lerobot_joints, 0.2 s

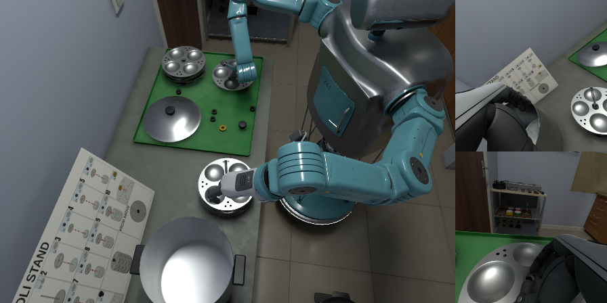R joints 113 40 -140 121 -97 97 54, 363 -374 15, 33 -43 -84, -79 -61 0, 7, tips 18 30 106, 18 62 107, 6 44 74. L joints 120 37 -74 50 96 -94 -7, 603 301 368, -14 -3 -99, -88 45 11, 96, tips 15 12 123, 21 -106 124, 4 -106 125. Torso joints 279. Base. Camera 717 536 989, -17 -49 -86, -93 36 -2
{"right_j1.pos": 112.5, "right_j2.pos": 39.6, "right_j3.pos": -139.8, "right_j4.pos": 121.3, "right_j5.pos": -97.1, "right_j6.pos": 97.3, "right_j7.pos": 53.7, "right_grip.pos": 8, "right_thumb_x.pos": 17.9, "right_thumb_y.pos": 30.4, "right_thumb_z.pos": 106.3, "right_index_x.pos": 17.9, "right_index_y.pos": 62.0, "right_index_z.pos": 107.4, "right_middle_x.pos": 6.5, "right_middle_y.pos": 43.5, "right_middle_z.pos": 73.9, "left_j1.pos": 120.3, "left_j2.pos": 36.5, "left_j3.pos": -74.1, "left_j4.pos": 49.9, "left_j5.pos": 95.6, "left_j6.pos": -93.8, "left_j7.pos": -7.4, "left_grip.pos": 100, "left_thumb_x.pos": 15.2, "left_thumb_y.pos": 12.0, "left_thumb_z.pos": 123.1, "left_index_x.pos": 21.2, "left_index_y.pos": -105.6, "left_index_z.pos": 124.2, "left_middle_x.pos": 4.1, "left_middle_y.pos": -106.2, "left_middle_z.pos": 125.3, "t1.pos": 278.9, "forward.pos": 0.0, "left.pos": 0.0, "turn_left.pos": 0.0}

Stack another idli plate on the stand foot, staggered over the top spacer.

{"right_j1.pos": 112.4, "right_j2.pos": 39.6, "right_j3.pos": -139.8, "right_j4.pos": 121.3, "right_j5.pos": -97.1, "right_j6.pos": 97.2, "right_j7.pos": 53.8, "right_grip.pos": 0, "right_thumb_x.pos": 17.9, "right_thumb_y.pos": 35.4, "right_thumb_z.pos": 104.3, "right_index_x.pos": 18.9, "right_index_y.pos": 56.4, "right_index_z.pos": 105.4, "right_middle_x.pos": 6.5, "right_middle_y.pos": 43.5, "right_middle_z.pos": 70.9, "left_j1.pos": 120.4, "left_j2.pos": 36.5, "left_j3.pos": -74.1, "left_j4.pos": 49.8, "left_j5.pos": 95.6, "left_j6.pos": -93.8, "left_j7.pos": -7.4, "left_grip.pos": 100, "left_thumb_x.pos": 15.1, "left_thumb_y.pos": 11.9, "left_thumb_z.pos": 123.1, "left_index_x.pos": 21.2, "left_index_y.pos": -105.6, "left_index_z.pos": 124.3, "left_middle_x.pos": 4.1, "left_middle_y.pos": -106.1, "left_middle_z.pos": 125.3, "t1.pos": 278.8, "forward.pos": 0.0, "left.pos": -0.1, "turn_left.pos": 0.0}
